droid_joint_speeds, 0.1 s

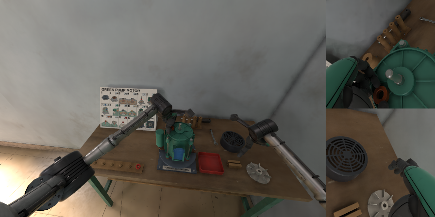R joints 23 40 -21 101 14 -93 69, 501 -352 147, -5 6 -100, 63 -77 -8, 96, tips 15 -37 106, 21 129 107, 3 130 108, -13 131 105, -30 124 84. L joints 48 17 -47 94 27 -85 34, 536 19 214, -7 1 -100, -97 25 7, 14, tips 17 -25 107, 18 -66 108, 7 -44 71, -10 -40 63, -21 -39 57. Torso joints 335. Base. Camera 108 10 648, 81 9 -59, 11 -99 0

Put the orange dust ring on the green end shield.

[0.00, 0.00, 0.00, 0.00, 0.00, 0.00, 0.00, 0.00, 0.000, 0.000, 0.000, 0.000, 0.000, 0.000, 0.000, 0.000, 0.000, 0.000, 0.000, 0.000, 0.000, 0.000, 0.000, 0.00, 0.00, 0.00, 0.00, 0.00, 0.00, 0.00, 1.00, 0.006, 0.014, 0.002, 0.002, -0.014, 0.001, 0.000, 0.000, 0.000, 0.000, 0.000, 0.000, 0.000, 0.000, 0.000, 0.000, 0.000, 0.000, 0.00]
